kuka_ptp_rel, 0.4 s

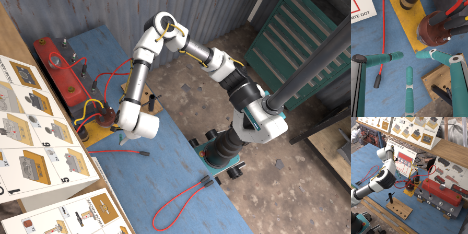R joints 134 36 -123 98 -82 90 11, 565 -227 160, 17 -37 -91, -76 -64 12, 30, tips 0 -21 199, 19 11 199, -19 11 199. Torso joints 275. Camera 664 140 1218, -29 -28 -91, -87 47 13

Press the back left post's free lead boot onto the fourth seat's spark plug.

PTP_REL {A1 -4.92, A2 3.32, A3 3.54, A4 -5.07, A5 9.61, A6 -0.50, A7 -10.45}
